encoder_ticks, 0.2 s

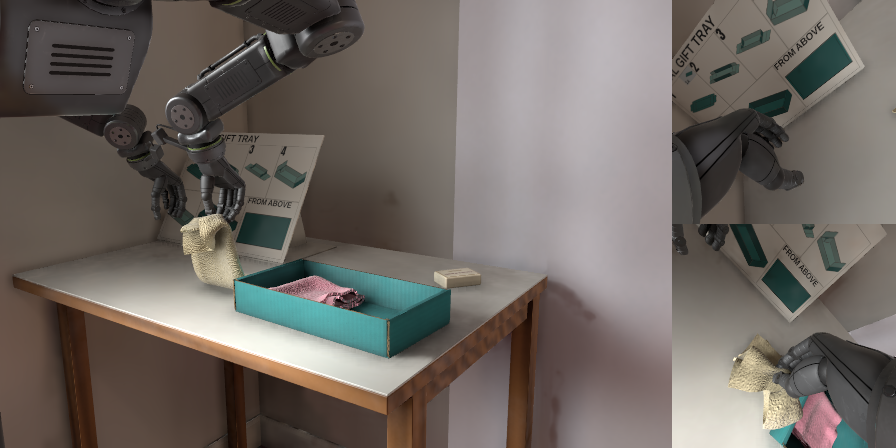R joints 86 0 -115 92 61 -69 104, 434 96 876, -26 0 -97, 97 0 -26, 0, tips 16 39 102, 19 51 106, 8 50 106, -10 43 102, -23 44 92. L joints 78 62 -110 99 45 -41 65, 526 317 853, -9 0 -100, -100 -4 9, 43, tips 12 -12 105, 18 -67 105, 3 -68 105, -11 -68 102, -24 -69 92. Torso joints 769. Base. Camera -332 -656 1082, 82 53 -20, 54 -84 -1
3031,2046,737,3099,2744,1267,3232,0,16,39,102,19,51,106,8,50,106,-10,43,102,-23,44,92,2939,2755,793,3174,2561,1579,2786,43,12,-12,105,18,-67,105,3,-68,105,-11,-68,102,-24,-69,92,769,0,0,2048

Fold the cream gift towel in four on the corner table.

3011,2038,718,3122,2724,1265,3272,0,20,75,73,16,23,92,4,35,98,-10,43,102,-23,44,92,2940,2755,793,3175,2562,1578,2785,43,12,-12,105,18,-67,105,3,-67,105,-10,-68,102,-23,-69,92,769,0,0,2048
